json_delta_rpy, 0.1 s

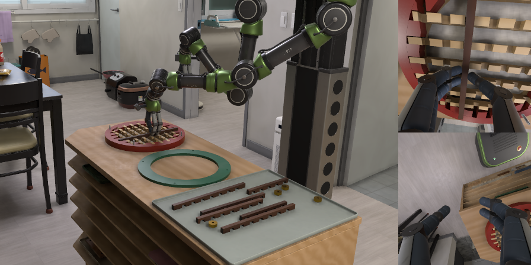R 219 -521 1018, 0 0 -100, 27 96 0, 54, tips 0 -36 145, 12 35 147, -12 35 147. L 522 -303 880, 0 7 -100, -3 -100 -7, 10, tips 0 14 146, 12 -13 146, -12 -13 147. Base. Camera 1505 1356 1527, -56 -76 -32, -81 59 3

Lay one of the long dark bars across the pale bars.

{"right": {"grip": 0.42}, "left": {"position": {"x": -0.2, "y": 0.8, "z": 3.7}, "grip": 0.11}}
